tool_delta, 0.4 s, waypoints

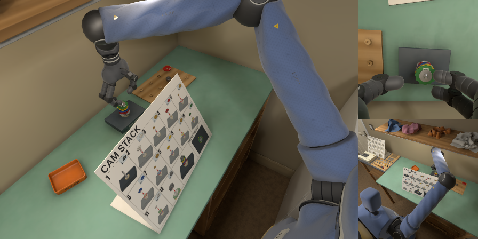R -250 624 674, 1 100 0, -61 0 -79, 47, tips 0 -36 159, 15 34 160, -15 34 160. Base. Camera 738, -3 75 66, 100 3 0

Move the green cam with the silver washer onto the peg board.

R500514528500500499501t500500500i500500500m500500500 B500500500
